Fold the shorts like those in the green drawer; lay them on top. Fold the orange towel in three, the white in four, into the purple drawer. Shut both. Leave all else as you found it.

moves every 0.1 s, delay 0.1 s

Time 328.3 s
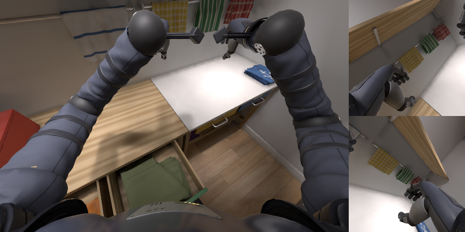C552 R546547365501583556501444583045t515517625i521577626m504577625r488578622l473580609e606573294 L490546366501583556499556417046t515484624i521423625m504423625r487422622l473421609e429571317 E500552

R499500500500499500500 B520501580
B519501578
B518501575
B517501570
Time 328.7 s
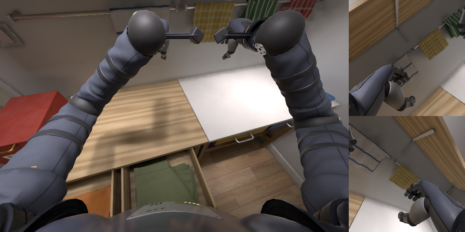C552 R546547365500583556501444583045t515517625i521577626m504577625r488578622l473580609e607573293 L490547366501583556499556417046t515484624i521423625m504423625r487422622l473421609e429571316 E500552

B515501562
R501499499 L501500499 B513501553
B511501544
B508501534
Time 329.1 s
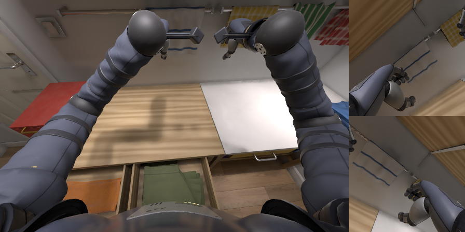C552 R547547365501583556501444583045t515517625i521577626m504577625r488578622l473580609e606573295 L491547366501583556499556417046t515484624i521423625m504423625r487422622l473421609e428571316 E500552

B505501522
R501499498 L501499499 B503500510
R502499498500501500500 L502499499
hold
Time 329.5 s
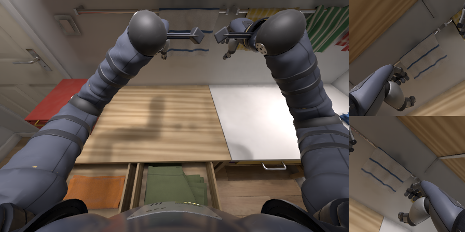C552 R547547365501583556501444583045t515517625i521577626m504577625r488578622l473580609e605573297 L491547366501583556499556417046t515484624i521423625m504423625r487422622l473421609e427571315 E500552

hold
hold
hold
R497489517501500500500 L499489517501500500500
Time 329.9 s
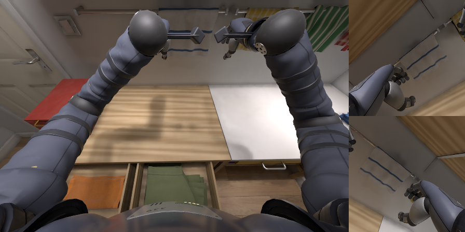C552 R547547365501583556501444583045t515517625i521577626m504577625r488578622l473580609e605573298 L491547366501583556499556417046t515484624i521423625m504423625r487422622l473421609e427571316 E500552

R495478535502499500500 L498478534502500500500
R494474543502499500500 L496474542502500500500
R493474543502499500500 L496474543502499500500
R493473542503500500500 L497474541503499500500
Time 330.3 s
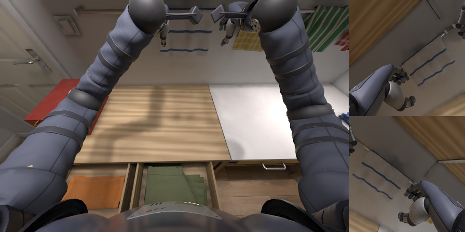C552 R545538379501582557501443582046t515517625i521577626m504577625r488578622l473580609e599568303 L490538379500582558499558418046t515484624i521423625m504423625r487422622l473421609e429566317 E500552

R494474541503500500500 L498474539503500500500
R495477540503499500500 L498476539503500499500e509479503
R495479539503499500500 L497479538e508478502
R496483536 L498484536502500500500
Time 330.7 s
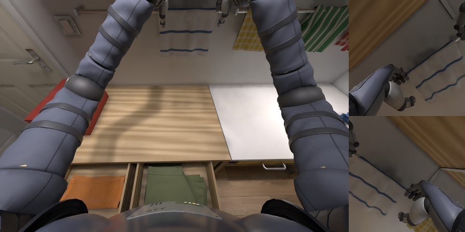C552 R543528397500580560500440580046t515517625i521577626m504577625r488578622l473580609e589560310 L489528397500580560500560420046t515484624i521423625m504423625r487422622l473421609e433557319 E500552

R497487534502500500500 L499487534
R498491531 L500490531
R499494530 L500493529
R499498527 L500498527
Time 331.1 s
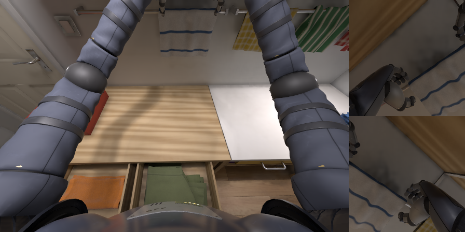C552 R542523411500579561500439579046t515517625i521577626m504577625r488578622l473580609e581553314 L489523411500579561500561421046t515484624i521423625m504423625r487422622l473421609e439549319 E500552

R499502525 L500501525
R499505521 L500505521
R500508518 L500508518
R500510515 L500511515
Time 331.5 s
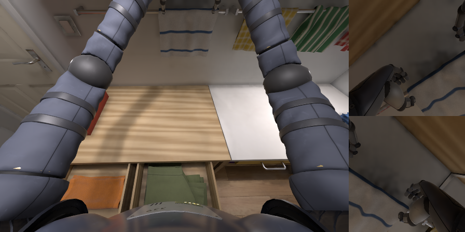C552 R542524421500579561500439579046t515517625i521577626m504577625r488578622l473580609e574549316 L489524421500579561500561421046t515484624i521423625m504423625r487422622l473421609e445544319 E500552

R500511513t500501500i500499500m500499500r500499500l500499500 L500511513501500500500t500499500r500501500
R499512510 L500511510t500495500i500502500m500501500
R500511508t500502500r500498500l500498500 L500511508t500498500m500502500r500502500l499501500
R500510507t500501500i500499500m500499500r500499500 L500510507t500495500i500502500
